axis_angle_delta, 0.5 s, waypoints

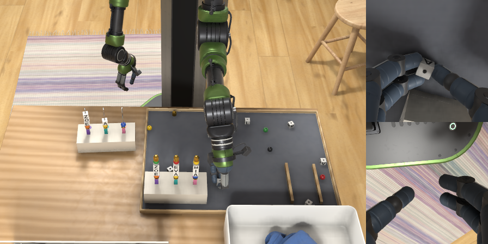R 73 -199 505, 0 -1 -100, 100 0 0, 27, tips 0 -23 145, 12 22 147, -12 22 147. L 466 559 845, 0 0 -100, 62 78 0, 7, tips 0 13 145, 12 -14 147, -12 -9 145. Base. Camera 1283 1043 2102, -54 -42 -73, -63 78 2

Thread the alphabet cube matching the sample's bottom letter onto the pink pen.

right gripper: 2.7; thumb: 0.0 0.0 0.0; index: 0.0 0.0 0.0; middle: 0.0 0.0 0.0
left position: -0.1 0.0 8.1; rotation: -0.02 0.02 1.00 2.4; gripper: 0.0; thumb: 0.0 -0.6 -0.2; index: 0.0 1.0 -0.4; middle: 0.0 0.1 -0.1
base: 0.0 0.0 0.0
